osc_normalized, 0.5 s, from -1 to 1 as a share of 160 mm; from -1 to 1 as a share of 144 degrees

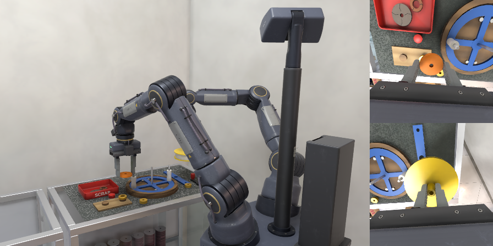R 478 -76 161, 0 0 -100, -23 -97 0, 16. L 510 240 109, 0 1 -100, -23 -97 -1, 51. Base. Camera -464 922 516, 68 -71 -18, -72 -70 1

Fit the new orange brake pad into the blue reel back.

[0.000, -0.003, 0.000, 0.000, 0.000, 0.000, 1.00, 0.043, -0.743, 0.085, 0.000, 0.000, 0.000, 0.26, 0.000, 0.000, 0.000]
